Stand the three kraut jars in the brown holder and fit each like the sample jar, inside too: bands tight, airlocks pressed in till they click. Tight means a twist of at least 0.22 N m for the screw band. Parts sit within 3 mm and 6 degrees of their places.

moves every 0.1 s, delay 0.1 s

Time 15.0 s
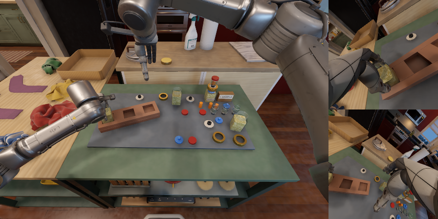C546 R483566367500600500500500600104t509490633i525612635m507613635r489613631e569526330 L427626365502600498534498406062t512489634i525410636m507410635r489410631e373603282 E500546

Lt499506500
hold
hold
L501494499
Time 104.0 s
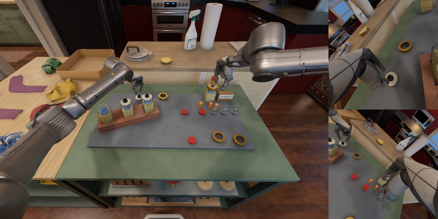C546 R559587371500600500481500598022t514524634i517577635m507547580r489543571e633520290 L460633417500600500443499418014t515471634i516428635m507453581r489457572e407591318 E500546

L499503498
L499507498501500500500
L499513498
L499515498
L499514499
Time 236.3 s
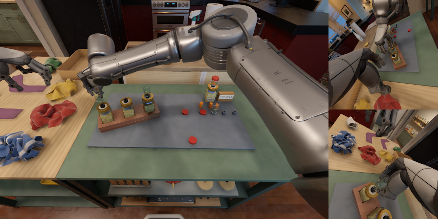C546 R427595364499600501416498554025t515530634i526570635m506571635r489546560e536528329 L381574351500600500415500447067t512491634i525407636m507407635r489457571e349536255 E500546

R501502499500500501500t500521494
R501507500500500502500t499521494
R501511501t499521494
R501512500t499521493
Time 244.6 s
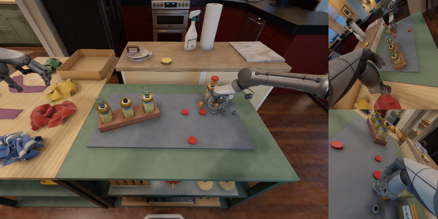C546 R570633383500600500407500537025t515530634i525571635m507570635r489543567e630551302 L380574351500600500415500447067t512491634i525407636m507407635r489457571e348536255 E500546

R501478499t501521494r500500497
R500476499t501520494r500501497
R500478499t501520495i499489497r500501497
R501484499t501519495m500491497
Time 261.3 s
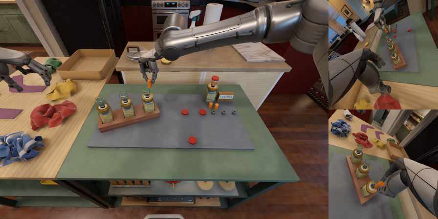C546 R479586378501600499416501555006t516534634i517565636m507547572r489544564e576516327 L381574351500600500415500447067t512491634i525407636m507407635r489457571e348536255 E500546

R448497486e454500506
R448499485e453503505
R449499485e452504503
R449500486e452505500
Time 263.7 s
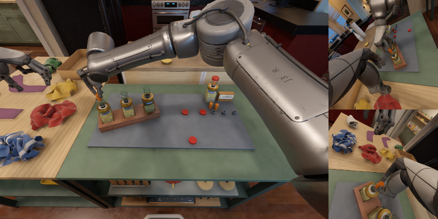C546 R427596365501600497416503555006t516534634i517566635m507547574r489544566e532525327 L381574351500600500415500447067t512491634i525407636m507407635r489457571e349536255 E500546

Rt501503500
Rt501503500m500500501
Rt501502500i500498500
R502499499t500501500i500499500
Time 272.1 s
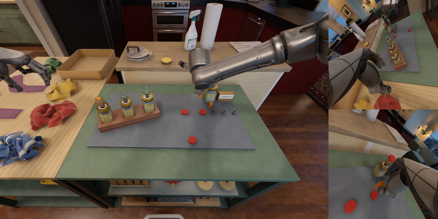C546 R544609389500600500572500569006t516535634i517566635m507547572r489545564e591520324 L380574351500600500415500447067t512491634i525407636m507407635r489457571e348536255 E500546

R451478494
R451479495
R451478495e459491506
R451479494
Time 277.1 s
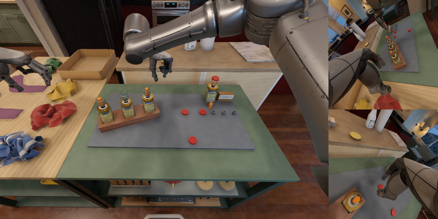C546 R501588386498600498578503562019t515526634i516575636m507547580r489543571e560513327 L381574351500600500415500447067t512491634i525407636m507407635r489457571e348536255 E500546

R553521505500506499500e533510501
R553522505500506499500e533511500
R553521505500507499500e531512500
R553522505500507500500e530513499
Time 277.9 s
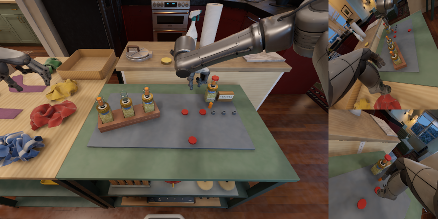C546 R545607392499600499589501546019t515526634i516575636m507547580r489543571e587521325 L381574351500600500415500447067t512491634i525407636m507407635r489457571e348536255 E500546

R552524505501507500500e523515496
R547528504501506500500
R536534503501504499500
R524535502501503499500
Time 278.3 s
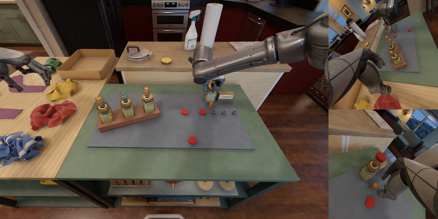C546 R565618394499600499593501538019t515526634i516575636m507547580r489543571e596529324 L380574351500600500415500447067t512491634i525407636m507407635r489457571e348536255 E500546

R512528501
R504517499
hold
hold
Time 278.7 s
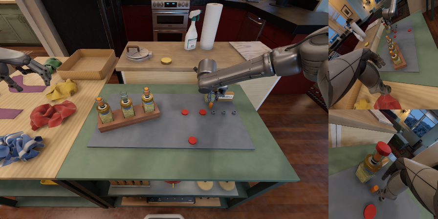C546 R570629395500600500593500536019t515526634i516575636m507547580r489543571e597535325 L380574351500600500415500447067t512491634i525407636m507407635r489457571e348536254 E500546

R501499499
hold
hold
R500503499
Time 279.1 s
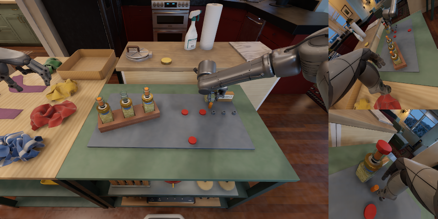C546 R570629395500600500593500536019t515526634i516575636m507547580r489543571e597535325 L380574351500600500415500447067t512491634i525407636m507407635r489457571e348536255 E500546

R500508499e493505504
R500514499
R501516500t500503500i500497500
R501515500500501500500t500504499i500495499
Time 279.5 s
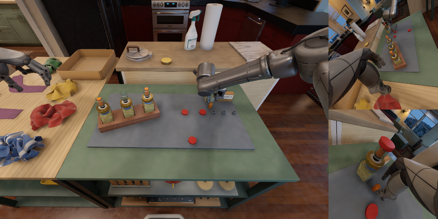C546 R570633395500600500593500536019t515526634i516575636m507547580r489543571e595538326 L380574351500600500415500447067t512491634i525407636m507407635r489457571e348536255 E500546

R501511499t501507499i501493499m500500498r500500497
R500506499500500500500t500502500i500497500m499500501r500500501
R501503499t500502500i500496500r500500501
Rt500502500i500496500
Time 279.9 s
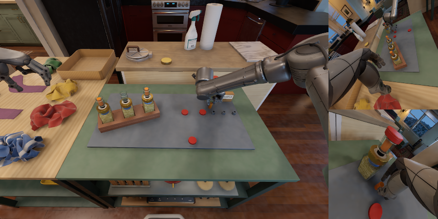C546 R569637395500600500593500535011t515532634i517569635m507547579r489543570e594540326 L380574351500600500415500447067t512491634i525407636m507407635r489457571e348536254 E500546

Rt500503500
Rt500503500i500497500
Rt501503500
Rt500502499i500497499m500500499
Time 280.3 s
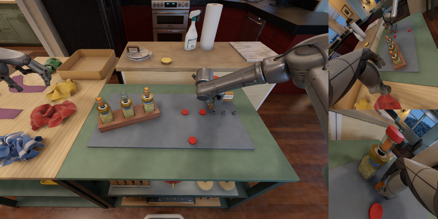C546 R570638395500600500593500536008t516533634i517566635m506547580r489543571e594540326 L380574351500600500415500447067t512491634i525407636m507407635r489457571e348536255 E500546

Rt500504499i501495498m500500497r500500497
R501498499t500504499m500500496
R501493499t500505499i500495499r500500497
R500487498m500500497r500500497
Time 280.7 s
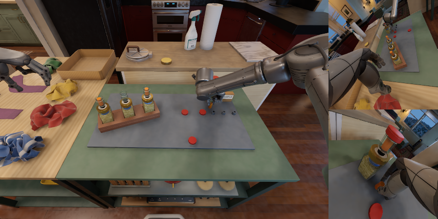C546 R570638395500600500593500536006t516533634i517564635m506547577r489543569e595540326 L380574351500600500415500447067t512491634i525407636m507407635r489457571e348536255 E500546

R500479498t500505499m500500497r500500497
R501473499t500505499m500500497r500500497
R501475500t500505499m500500497r500501498e499485498
R501482499
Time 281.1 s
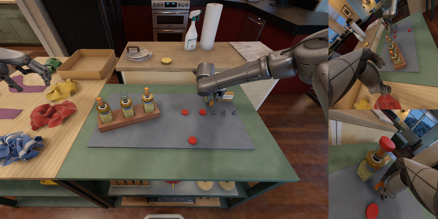C546 R570629395500600500593500536006t516533634i517564635m507547574r489544565e596534325 L380574351500600500415500447067t512491634i525407636m507407635r489457571e348536255 E500546

R501490499
hold
hold
hold
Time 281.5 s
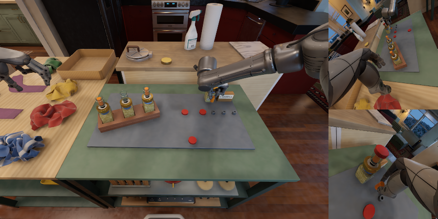C546 R570625395500600500593500536006t516533634i517564635m507548572r489544564e596532325 L380574351500600500415500447067t512491634i525407636m507407635r489457571e348536255 E500546

R493496497500497500500
R483491496500494500500
R471485494500490500500
R460480491500486500500e488487502
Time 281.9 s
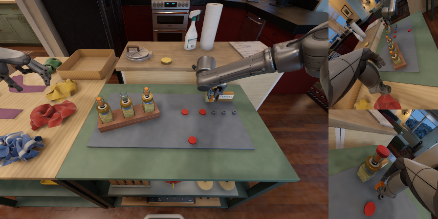C546 R565623394500600500591500541006t516533634i517564635m507548572r489544564e594530325 L380574351500600500415500447067t512491634i525407636m507407635r489457571e348536255 E500546

R454476490500484500500e484485503
R451475490500483501500e482484503
R450475490500482501500e481485503
R450475489500482500500e478485503
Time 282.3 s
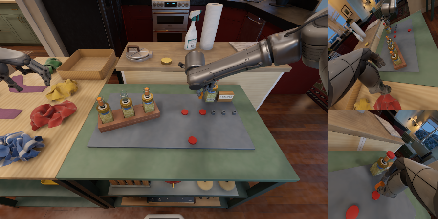C546 R545614390500600500579500561006t516533634i517564635m507548572r489544564e588522326 L380574351500600500415500447067t512491634i525407636m507407635r489457571e348536255 E500546

R450475489499483500500
R449475489499483501500
R450475490500482501500
R451475490500482501500e477487501
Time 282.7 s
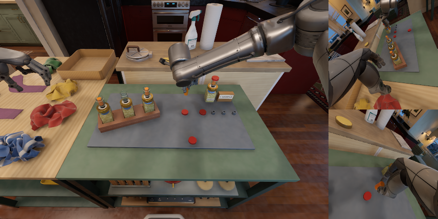C546 R523603386501600499561500579006t516534634i517564635m507548572r489544564e580517326 L381574351500600500415500447067t512491634i525407636m507407635r489457571e348536255 E500546

R450474489500482501500e474486500
R450474489500482500500e474489500
R449475489500482500500e475491500
R449476490500482501500e473492500
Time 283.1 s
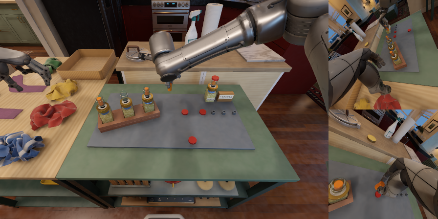C546 R502593382501600500538500593006t516534634i517564635m507548572r489544564e569511326 L381574351500600500415500447067t512491634i525407636m507407635r489457571e348536255 E500546

R449481490500482501500e472496501
R448486489500482501500e471499501
R446492488500481501500e468504502
R445496489500481501500e467507502
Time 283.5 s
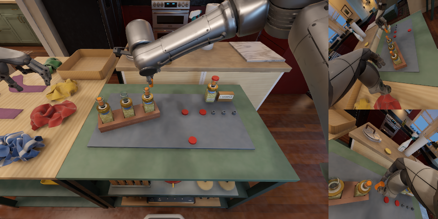C546 R482586379501600499516500599006t516534634i517564635m507548572r489544564e560509326 L381574351500600500415500447067t512491634i525407636m507407635r489457571e348536255 E500546

R447500490500481501500
R452503490500483501500
R464505492501487501500t500505499i501496499m500500499r500501499
R476504494501491501500t500505499
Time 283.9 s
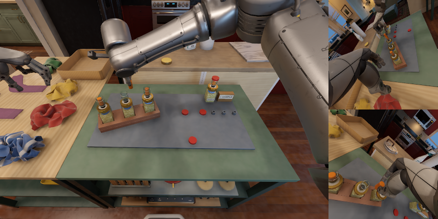C546 R458587374502600499487501599006t516534634i517564635m507548572r489544564e545513327 L381574351500600500415500447067t512491634i525407636m507407635r489457571e349536255 E500546

R489502497t500505499
Rt500505499
R502499499500500501500
hold
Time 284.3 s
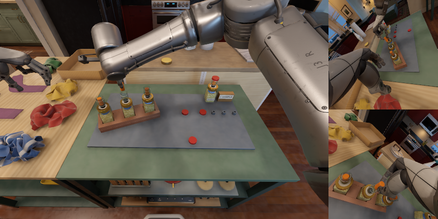C546 R453588374501600500481501598006t516534634i517565635m507548572r489545563e543515327 L381574351500600500415500447067t512491634i525407636m507407635r489457571e349536255 E500546

hold
R501503500501500501500t500504499i500497499
R501508500t500503499m500500501r500499501e497505501
R501511500t500503499i500498499
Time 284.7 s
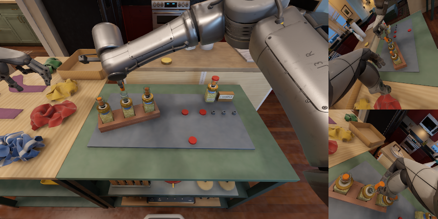C546 R453589374500600500481500598006t516534634i517565635m507548572r489545563e544515327 L381574351500600500415500447067t512491634i525407636m507407635r489457571e349536255 E500546

R501510499t500503499m500500502r500499502
R501511499t500502499
R502511499t499502500m500500502
R502510499r500500501
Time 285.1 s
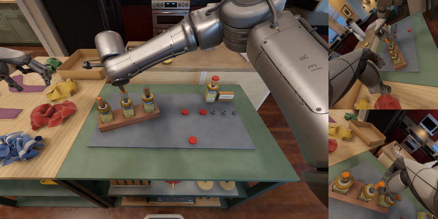C546 R453593374500600500481500598007t516534634i517565635m507548574r489544565e543518328 L381574351500600500415500447067t512491634i525407636m507407635r489457571e349536255 E500546

R502508498t500503500
R501504498t500503499i500498500r500500501
Rt500503499
Rt500502499m500500501
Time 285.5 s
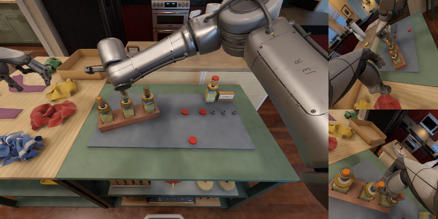C546 R453597374500600500481500598007t516534634i517565635m507548575r489544566e543520328 L381574351500600500415500447067t512491634i525407636m507407635r489457571e349536255 E500546

Rt499502499
Rt499501500
Ri500499500
Rt500500501i500501500m500500499
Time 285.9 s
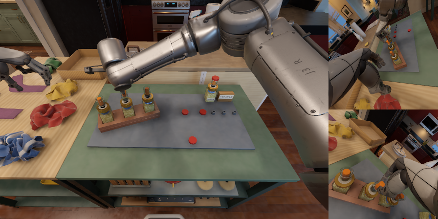C546 R453597374500600500481500598007t516533634i517565636m507547575r489544567e543520328 L381574351500600500415500447067t512491634i525407636m507407635r489457571e349536255 E500546

Rt500500499
Rt500499500i500501500
Ri500502500
Rt499497500i499504500
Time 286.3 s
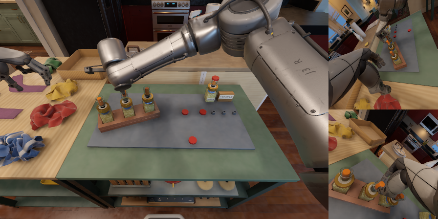C546 R453596374500600500481500598009t516532634i517567636m507548575r489544567e543520328 L381574351500600500415500447067t512491634i525407636m507407635r489457571e349536255 E500546

Rt499496500i499506500m500500502r500500501
Rr500499503
Rt500499500m500500502r500499504
Rm500500502
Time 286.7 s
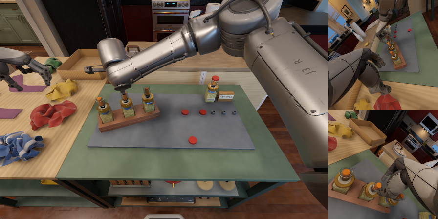C546 R453596374500600500481500598015t515529634i516572636m507548576r489543569e543520328 L381574351500600500415500447067t512491634i525407636m507407635r489457571e349536255 E500546

Rm500500502
R501498499t500499500m500500502
R502491499t499496500i500504500m500500502
R506482499t499492500i500507500r500500501
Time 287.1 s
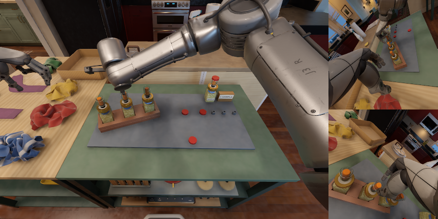C546 R453595374500600500481500598017t515528634i516574636m507547579r489543571e543519328 L381574351500600500415500447067t512491634i525407636m507407635r489457571e349536255 E500546

R517473500t498490500i500510500e514481496
R531470502t499491500i500509500
R545478503
R555490504
